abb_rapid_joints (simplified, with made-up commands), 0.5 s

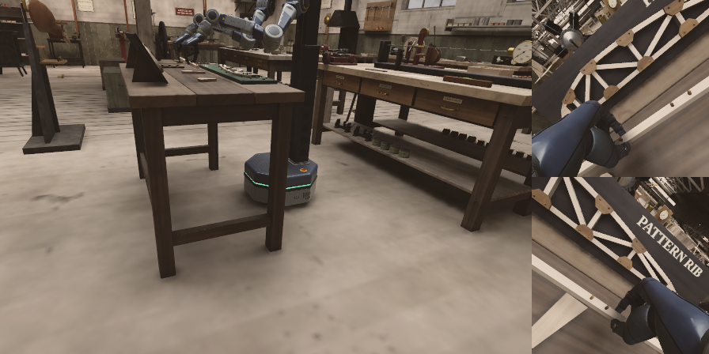R joints -37 52 51 70 -32 -68 -11, 650 -122 940, 1 0 -100, 100 -4 1, 2, tips 15 34 124, 17 57 126, 6 45 63, -10 41 57, -22 41 52. L joints 30 56 -58 69 31 -67 23, 660 199 941, 1 0 -100, -100 3 -1, 2, tips 15 -34 124, 17 -57 126, 7 -45 63, -10 -41 57, -22 -41 52. Torso joints 630. Base. Camera 1002 1885 1067, -39 -83 -40, -91 41 5
T_ROB_R: MoveAbsJ [-36.8,52.0,50.9,70.2,-32.5,-67.8,-10.7], v10, fine, tool0;
T_ROB_R: g_MoveTo 1.6;
T_ROB_R: Set_thumb [14.9,34.2,124.0];
T_ROB_R: Set_index [16.6,57.1,125.7];
T_ROB_R: Set_middle [6.3,44.5,63.0];
T_ROB_R: Set_ring [-9.8,41.4,57.0];
T_ROB_R: Set_little [-21.7,40.8,51.8];
T_ROB_L: MoveAbsJ [29.9,55.8,-57.6,68.8,31.1,-67.2,23.2], v10, fine, tool0;
T_ROB_L: g_MoveTo 1.9;
T_ROB_L: Set_thumb [15.3,-33.7,124.0];
T_ROB_L: Set_index [16.9,-56.6,125.6];
T_ROB_L: Set_middle [6.6,-44.6,62.9];
T_ROB_L: Set_ring [-9.9,-41.2,56.6];
T_ROB_L: Set_little [-21.6,-40.9,51.5];
Set_torso [629.5];
Set_base [0.0,0.0,0.0];

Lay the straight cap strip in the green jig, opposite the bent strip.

T_ROB_R: MoveAbsJ [-51.1,36.5,56.1,97.3,-24.6,-79.2,-12.4], v300, fine, tool0;
T_ROB_R: g_MoveTo 0.1;
T_ROB_R: Set_thumb [17.0,55.1,116.3];
T_ROB_R: Set_index [19.8,36.0,116.7];
T_ROB_R: Set_middle [6.3,44.9,62.2];
T_ROB_R: Set_ring [-9.8,42.5,55.9];
T_ROB_R: Set_little [-21.8,42.0,50.6];
T_ROB_L: MoveAbsJ [44.1,41.8,-64.5,97.2,22.9,-79.6,28.0], v300, fine, tool0;
T_ROB_L: g_MoveTo 0.0;
T_ROB_L: Set_thumb [18.2,-53.8,116.9];
T_ROB_L: Set_index [19.9,-35.2,115.9];
T_ROB_L: Set_middle [6.6,-44.5,62.8];
T_ROB_L: Set_ring [-10.1,-43.3,55.6];
T_ROB_L: Set_little [-21.3,-41.3,51.1];
Set_base [0.0,0.2,0.0];
